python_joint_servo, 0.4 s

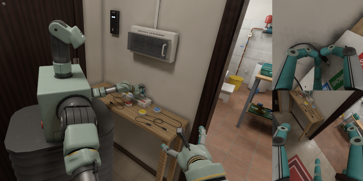R joints -9 64 46 115 -91 99 -160, 373 -383 1134, 50 73 -46, 85 -52 8, 142, tips 0 -82 147, 71 41 147, -71 41 147. L joints 22 39 -13 89 24 -57 123, 653 477 877, 84 28 -47, 14 -94 -30, 6, tips 0 16 132, 4 -4 131, -9 -5 131. Torso joints 381. Base. Camera -2 -707 1569, 40 80 -45, 91 -41 7
right.servo_j([-0.150, 1.120, 0.805, 2.011, -1.593, 1.733, -2.786])
right.gripper.move(0.142)
right.move_thumb(0.000, -0.082, 0.147)
right.move_index(0.071, 0.041, 0.147)
right.move_middle(-0.071, 0.041, 0.147)
left.servo_j([0.392, 0.677, -0.234, 1.552, 0.413, -1.003, 2.147])
left.gripper.move(0.006)
left.move_thumb(0.000, 0.016, 0.132)
left.move_index(0.004, -0.004, 0.131)
left.move_middle(-0.009, -0.005, 0.131)
torso.move(0.381)
base.move(0.000, 0.000, 0.000)

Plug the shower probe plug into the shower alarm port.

left.servo_j([0.390, 0.676, -0.235, 1.531, 0.405, -0.975, 2.138])
left.gripper.move(0.000)
left.move_thumb(0.000, 0.005, 0.124)
left.move_index(0.001, 0.006, 0.126)
left.move_middle(-0.008, 0.004, 0.127)
